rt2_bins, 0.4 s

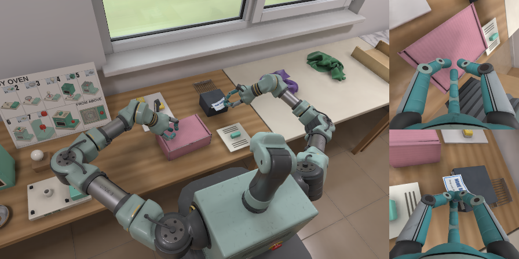R 593 -267 99, 36 66 -66, 81 -57 -13, 0, tips 0 -6 145, 4 3 146, -8 3 146. L 508 45 118, 9 -60 -80, 5 -80 60, 14, tips 0 15 147, 13 -7 147, -13 -8 146. Base. Camera -146 282 975, 56 -29 -77, -40 -92 6

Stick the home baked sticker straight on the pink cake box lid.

0 126 143 151 127 128 129 218 128 122 133 133 131 136 122 131 136 128 128 128 128 128 128 229 128 128 128 128 128 128 128 128 128 128 128 128
